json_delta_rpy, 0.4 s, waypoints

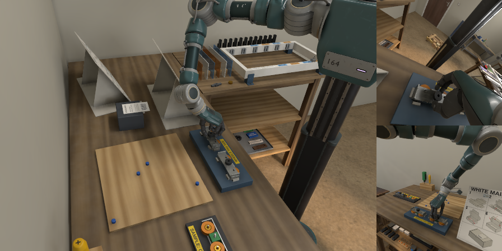R 225 -345 63, -1 1 -100, -70 72 1, 25, tips 15 28 124, 24 68 125, 6 67 125, -10 42 56, -22 41 51. Base. Camera 968 119 754, -63 -49 -60, -64 77 4

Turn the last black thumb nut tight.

{"arm": {"position": {"x": -0.1, "y": 1.9, "z": 0.1}, "rotation": {"roll": 0.2, "pitch": -0.2, "yaw": 47.8}, "thumb": {"thumb_x": 0.0, "thumb_y": -1.6, "thumb_z": 0.0}, "index": {"index_x": -0.1, "index_y": -0.2, "index_z": -0.1}, "middle": {"middle_x": 0.0, "middle_y": 0.6, "middle_z": 0.0}, "ring": {"ring_x": 0.0, "ring_y": -1.0, "ring_z": 4.0}, "little": {"little_x": 0.0, "little_y": -1.0, "little_z": 3.0}}, "base": {"forward": -0.5, "left": -0.1, "turn_left": 0.0}}
